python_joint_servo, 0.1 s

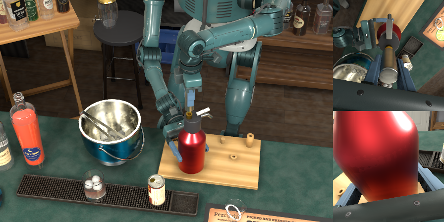R joints 26 -2 -35 75 -139 26 -29, 586 110 83, 66 71 -26, 73 -68 0, 90. L joints 111 9 -102 48 -69 97 158, 589 94 329, 0 -1 -100, 86 52 0, 28. Torso joints 373. Base. Camera 1748 482 1467, -67 -27 -70, -36 93 -1
right.servo_j([0.459, -0.038, -0.619, 1.305, -2.422, 0.450, -0.499])
right.gripper.move(0.090)
left.servo_j([1.930, 0.166, -1.788, 0.832, -1.199, 1.688, 2.765])
left.gripper.move(0.028)
torso.move(0.373)
base.move(0.000, 0.000, 0.000)

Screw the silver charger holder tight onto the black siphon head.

right.servo_j([0.460, -0.038, -0.618, 1.305, -2.421, 0.452, -0.498])
right.gripper.move(0.084)
left.servo_j([1.907, 0.182, -1.795, 0.872, -1.209, 1.655, 2.788])
left.gripper.move(0.001)
